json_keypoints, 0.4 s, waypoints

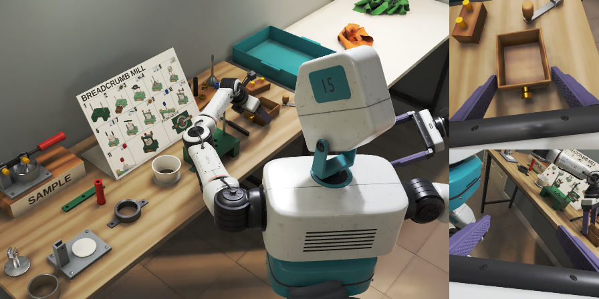R 344 -242 184, 3 91 -41, 97 7 23, 128. L 746 82 29, 46 -43 -78, -69 -73 0, 103. Base. Camera -897 360 1231, 77 -8 -64, -8 -100 2
{"right": {"points": [339.9, -350.9, 233.8, 271.9, -247.0, 166.9, 415.5, -236.3, 201.5]}, "left": {"points": [691.5, 133.8, 122.1, 704.0, 37.1, 28.9, 788.7, 126.3, 28.9]}, "base": [0.0, 0.0, 0.000]}

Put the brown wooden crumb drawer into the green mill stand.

{"right": {"points": [339.8, -350.8, 233.8, 271.8, -247.0, 166.9, 415.3, -236.2, 201.5]}, "left": {"points": [691.6, 133.5, 120.6, 713.6, 46.8, 27.4, 779.6, 116.5, 27.6]}}
